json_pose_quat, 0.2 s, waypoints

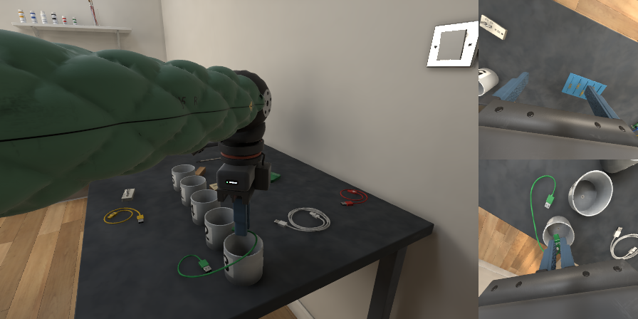R 786 -475 103, 1 0 -100, 74 67 0, 10. L 739 152 138, 0 0 -100, 0 100 0, 110. Base. Camera 574 -787 360, 52 78 -34, 83 -56 -1
{"right": {"position": [0.786, -0.475, 0.103], "rotation": [0.003, 0.408, 0.913, 0.000], "gripper": 0.010}, "left": {"position": [0.739, 0.152, 0.138], "rotation": [0.001, 0.000, -1.000, -0.001], "gripper": 0.110}, "base": [0.000, 0.000, 0.000]}

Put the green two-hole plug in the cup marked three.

{"right": {"position": [0.787, -0.475, 0.065], "rotation": [-0.001, 0.408, 0.913, 0.002], "gripper": 0.000}}
